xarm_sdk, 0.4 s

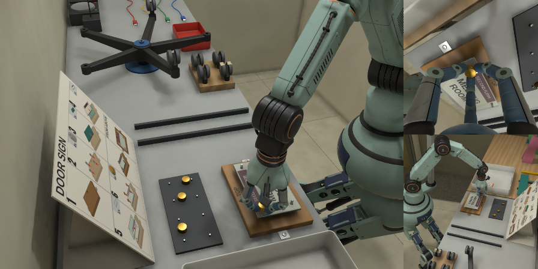R 286 395 59, -1 -1 -100, 86 -52 0, 16, tips 0 -16 146, 14 8 146, -15 8 146. Base. Camera 330 965 724, 14 -76 -64, -98 -19 1
arm.set_servo_cartesian([285.7, 394.7, 58.9, -179.9, 0.5, 59.0])
arm.set_gripper_position(98)
arm.move_thumb(0.0, -16.4, 145.8)
arm.move_index(13.6, 7.5, 145.9)
arm.move_middle(-14.5, 8.4, 145.8)
base.move(0.0, 0.0, 0.0)

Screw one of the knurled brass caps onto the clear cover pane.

arm.set_servo_cartesian([285.4, 393.9, 59.9, -180.2, 0.2, 4.3])
arm.set_gripper_position(10)
arm.move_thumb(0.0, -7.9, 142.4)
arm.move_index(0.7, 3.9, 139.4)
arm.move_middle(-4.7, 0.8, 140.4)
base.move(-0.2, 0.0, 0.0)
